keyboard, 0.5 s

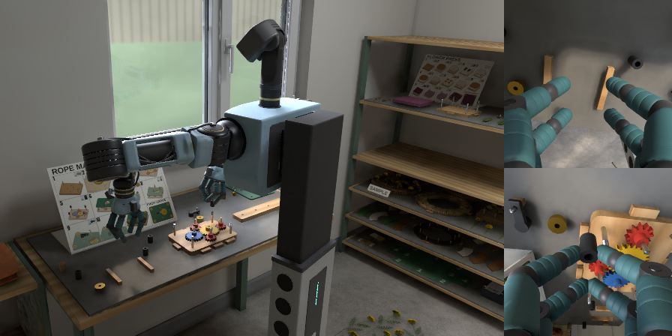R -134 706 1570, -22 94 -25, 76 1 -65, 11, tips 18 -13 130, 19 14 131, -19 6 127, -19 -5 127. L -366 692 1253, 0 100 0, 61 0 80, 33, tips 19 25 131, 19 -25 131, -19 -25 131, -19 25 131. Base. Camera 820, 1 34 94, 100 -4 0

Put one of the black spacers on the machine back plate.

R> d1 r1 s17 q5 x11
